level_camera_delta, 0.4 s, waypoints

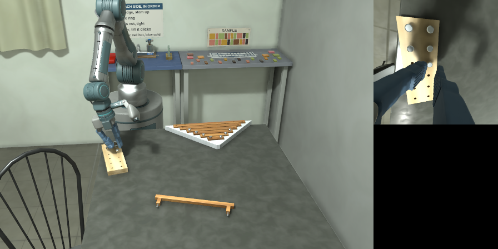R -286 768 1286, 25 97 2, 97 -25 6, 19. Base. Camera 1584, 0 46 89, 100 0 0

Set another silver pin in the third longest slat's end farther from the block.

R495501497500500501500 B500500500
